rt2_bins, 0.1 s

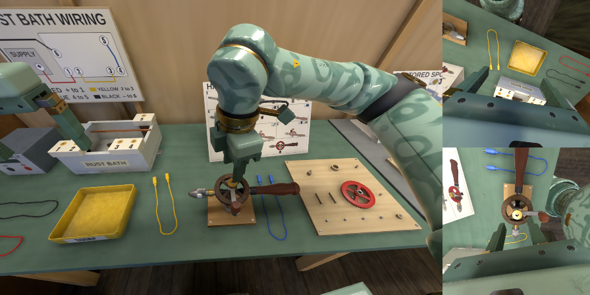R 376 -85 202, 0 1 -100, -99 -15 0, 45. L 407 238 299, 0 0 -100, 0 100 0, 110. Base. Head -12 44. Camera 167 -16 476, 70 -14 -70, -20 -98 0

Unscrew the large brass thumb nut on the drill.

0 126 129 126 128 128 100 152 128 128 128 128 128 128 0 128 128 128 128 128
